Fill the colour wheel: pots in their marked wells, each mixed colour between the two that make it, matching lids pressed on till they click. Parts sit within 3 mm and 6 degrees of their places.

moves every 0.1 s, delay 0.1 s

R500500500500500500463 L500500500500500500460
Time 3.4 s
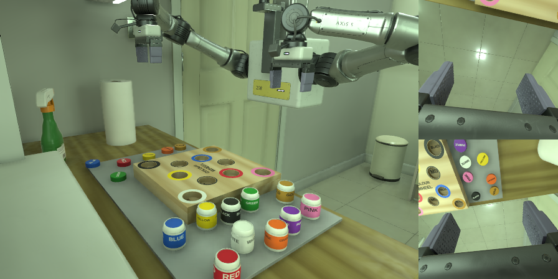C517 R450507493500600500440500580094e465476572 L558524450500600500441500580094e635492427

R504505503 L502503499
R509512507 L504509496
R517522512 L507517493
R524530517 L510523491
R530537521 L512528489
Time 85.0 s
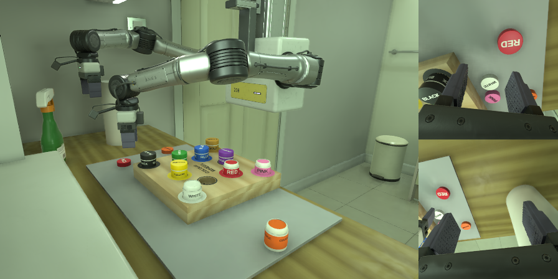C517 R395536500500600500441500581093e427486575 L435571464500600500484500599057e510507437

L485529513
L493524506
L498514500499500501500
hold
hold
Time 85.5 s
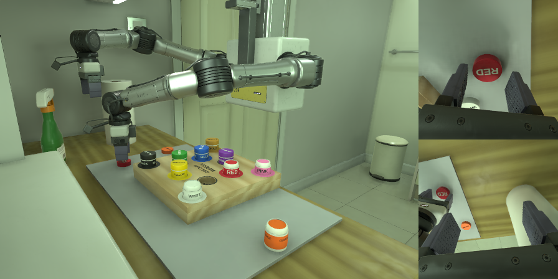C517 R395536500500600500441500581093e427486575 L428584471500600500482500598057e503517447

hold
hold
hold
L501500500
hold
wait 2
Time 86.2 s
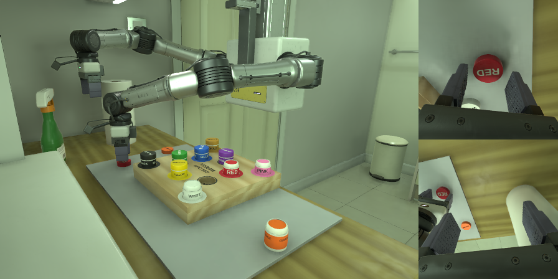C517 R395536500500600500441500581093e427486575 L428584470500600500482500598057e503516446

L500508500e499502502
L499515499e498506504
L500517500
L500513500
hold
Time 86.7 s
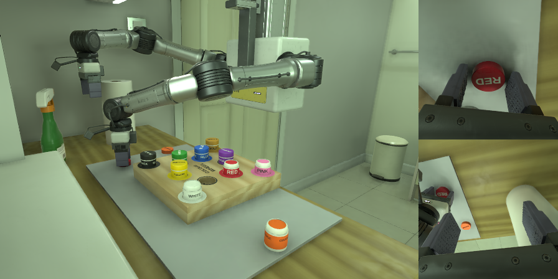C517 R395536500500600500441500581093e427486575 L428589470500600500482500598057e503519447

hold
L500500500
L500500500500500500479
hold
L500500500
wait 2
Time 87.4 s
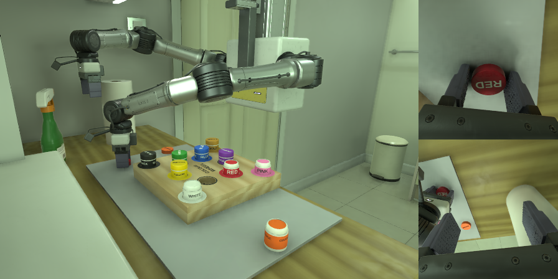C517 R395536500500600500441500581093e427486575 L428590470500600500482500598048e503520448

hold
L501495500
L502486499
L506473496
L513464493
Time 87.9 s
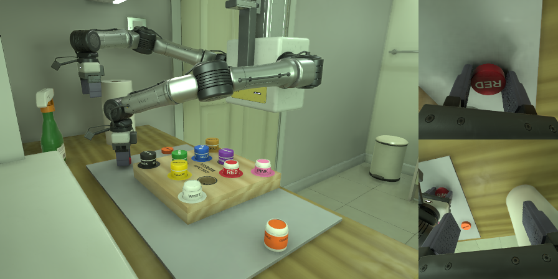C517 R395536500500600500441500581093e427486575 L429588470500600500482500598045e503518447

L522461488e519469472
L532464483e526467466
L541471478
L547479476
L549486475
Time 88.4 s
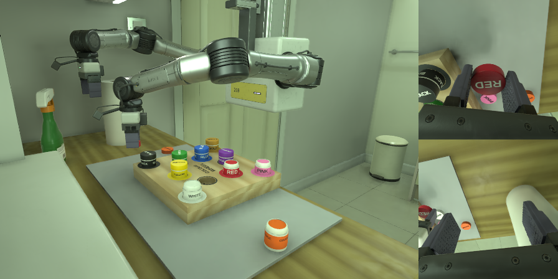C517 R395536500500600500441500581093e427486575 L441570464499600500482500598045e514504433

L550491474e542486464
L551495474e545489466
L550498474e546492469
L551501474e546498472
L551502473e549498474
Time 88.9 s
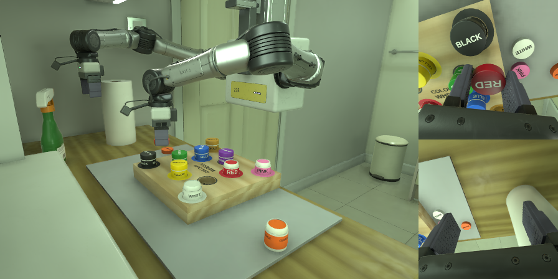C517 R395536500500600500441500581093e427486575 L467566452499600500482500598045e537498415

L551503474e550499477
L550503474e553501479
L550502474e555502482
L551503474e557504485
L548502475e555505489
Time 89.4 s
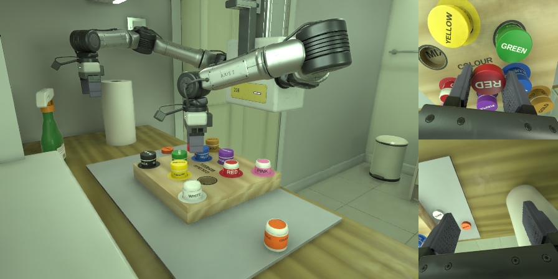C517 R395536500500600500441500581093e427486575 L493567440500600500482500598045e564498404

L544502477
L536502481
L528501486
L517501491
L507500496
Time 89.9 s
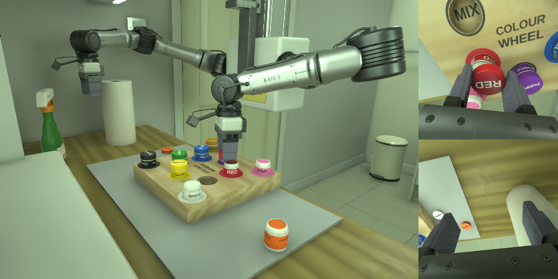C517 R395536500500600500441500581093e427486575 L514567430500600500482500598045e588501402

L501500499
hold
hold
L500505500
L500511500
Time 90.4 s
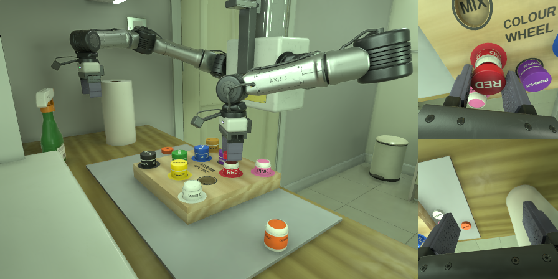C517 R395536500500600500441500581093e427485575 L516568429500600500482500598045e591501402

L500515500
L500515500
L500514500
L500512500
L500506500
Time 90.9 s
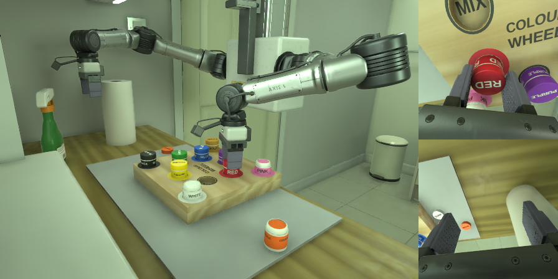C517 R395536500500600500441500581093e427485575 L516573429500600500482500598045e590504402

L500502501500500500512
hold
hold
L500501500
L500497500e499495501
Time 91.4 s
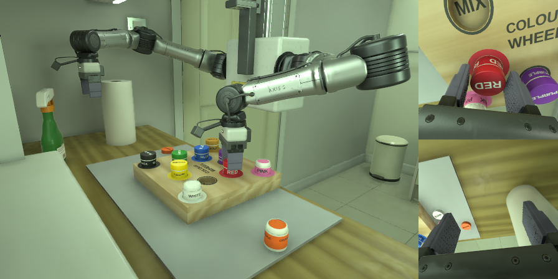C517 R395536500500600500441500581093e427486575 L516574429500600500482500598057e590504401

L500489500
L498480501
L491472506500498500500
L482471513500496500500
L470481523500493500500
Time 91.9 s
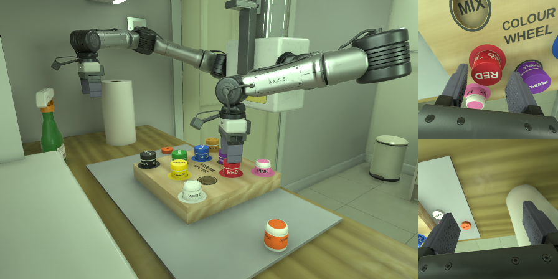C517 R395536500500600500441500581093e427486575 L515567430500600500481500598057e589501402

L460494530500491500500e447487506
L455503534500490500500e439490510
L454505534500490500500e440493513
L455507534500490500500e442499516
L455507534501490500500e444501519
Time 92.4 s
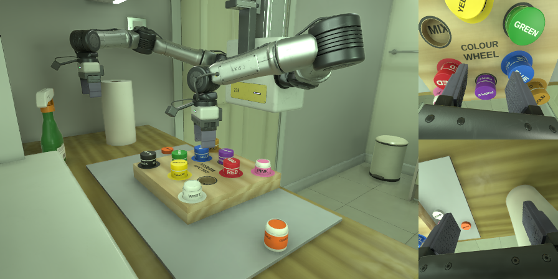C517 R395536500500600500441500581093e427486575 L495563443500600500466500594057e564495405

L455508534501490501500e447503522
L455508534500490501500e449504525
L456511534500490501500e450507528
L457513533500491500500
L461517529500492500500
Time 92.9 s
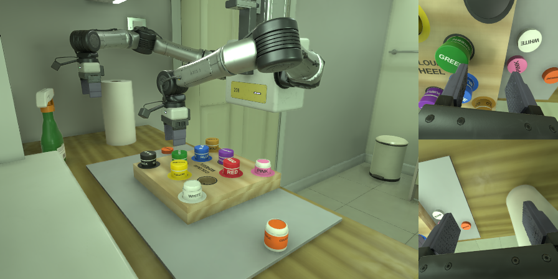C517 R395536500500600500441500581093e427486575 L472567460500600500450500587057e536497416

L467520524500493501500
L478521516500495501500
L488519509500497501500
L496512503
L499505500
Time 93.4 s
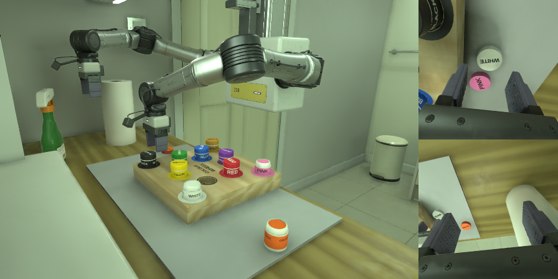C517 R395536500500600500441500581093e427485575 L457577471500600500441500581057e520504426

L500501499500500500500
hold
L500501500
L501508500
L501516499e497507502
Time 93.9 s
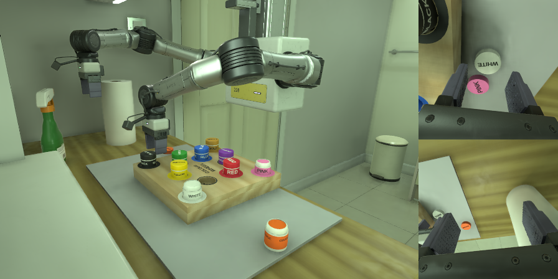C517 R395536500500600500441500581093e427485575 L456578471500600500441500580057e520505427

L501523499e497510502
L500524500e496512503
L500521500
L500514500
L500507500
